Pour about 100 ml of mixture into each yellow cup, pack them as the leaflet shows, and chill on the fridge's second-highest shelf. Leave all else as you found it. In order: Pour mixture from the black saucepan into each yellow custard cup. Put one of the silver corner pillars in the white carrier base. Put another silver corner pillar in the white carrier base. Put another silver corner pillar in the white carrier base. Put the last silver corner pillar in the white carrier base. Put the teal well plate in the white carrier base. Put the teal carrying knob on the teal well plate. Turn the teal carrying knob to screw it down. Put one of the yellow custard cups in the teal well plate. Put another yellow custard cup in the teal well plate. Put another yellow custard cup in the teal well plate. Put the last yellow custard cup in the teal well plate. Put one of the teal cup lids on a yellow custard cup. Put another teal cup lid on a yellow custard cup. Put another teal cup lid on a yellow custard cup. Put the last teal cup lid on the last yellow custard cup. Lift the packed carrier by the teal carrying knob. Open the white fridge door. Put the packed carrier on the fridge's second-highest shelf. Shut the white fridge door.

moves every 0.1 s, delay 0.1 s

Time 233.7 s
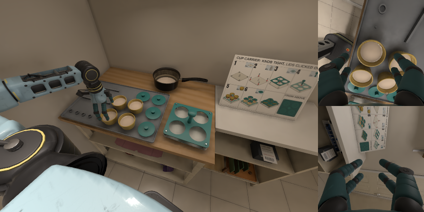C548 R636594272543520588509402518036t519474631i519526631m481526631r481474631e572603163 L433621351500600500493500600099t519558631i519443632m481443631r481557631e390551290 E532549

L499525500
L499526499
L499522499
L500517499
L500509499
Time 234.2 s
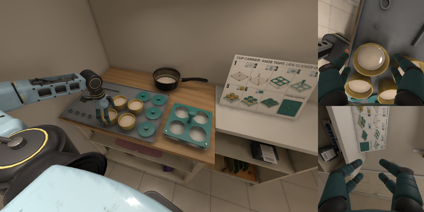C548 R636594272543520588509402518036t519474631i519526631m481526631r481474631e572603163 L433631351500600500494500600099t519558631i519443632m481443631r481557631e391551292 E532549

L500504499
hold
Lt500494500i500504499m500506500r500495500
hold
Lt500494500i500504500r500495500
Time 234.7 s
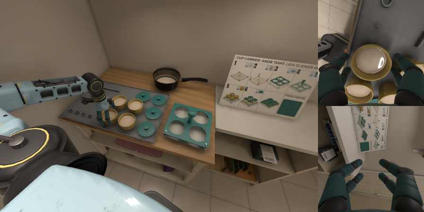C548 R636594272543520588509402518036t519474631i519526631m481526631r481474631e572603163 L433634351500600500494500600094t519555631i519445631m481445631r481556631e391551293 E532549

Lt500494500i500505500m500506500r500495500
Lt500494500i500506500m500506500r500495500
L500500499t500494500m500506500r500495500
Lt500494500i500505500m500506500r500495500
Lt500499500i500505500m500506500r500495500
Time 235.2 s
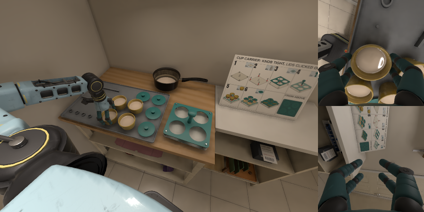C548 R636594272543520588509402518036t519474631i519526631m481526631r481474631e572603163 L433634351500600500494500600079t519547631i519451631m481453631r481549631e391551293 E532549

Li500505500m500501500r500495500
Li500505500r500495500
Lt500496500m500505500r500496500
Lt500490500i500511500m500514500r500488500
Lt500484500i500520499m500522499r500480499
